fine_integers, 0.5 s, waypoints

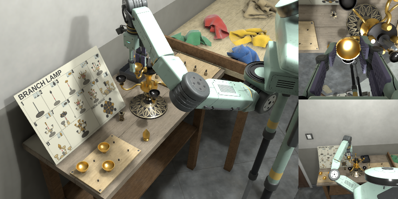R 691 -8 266, -1 -3 -100, -36 -93 3, 41. Base. Camera 404 1016 981, 17 -75 -64, -97 -24 2
69130,-792,26567,30535,-5737,-69,4100,0,0,0

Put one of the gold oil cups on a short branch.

69134,-782,26114,30538,-5729,-77,3212,2,8,1
